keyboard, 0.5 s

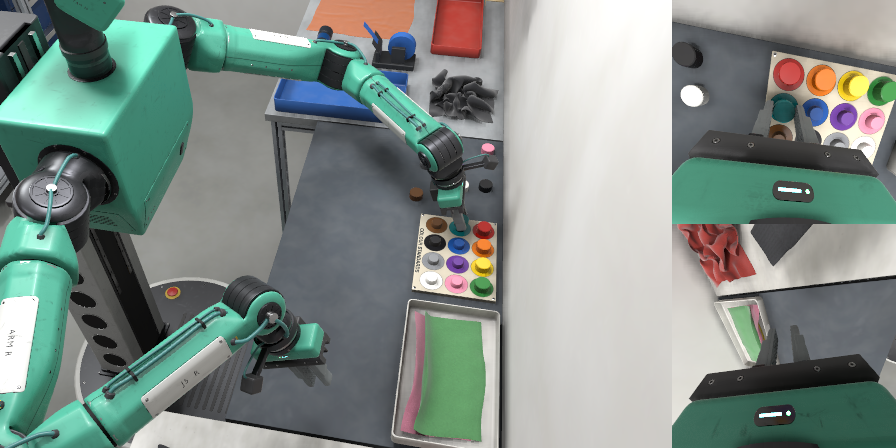R -34 940 493, 42 91 -7, -89 42 16, 20. L 277 1050 942, 33 94 -6, -19 0 -98, 31. Base. Camera 1092, 0 75 66, 100 0 0

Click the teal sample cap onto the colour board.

L> f7 x7
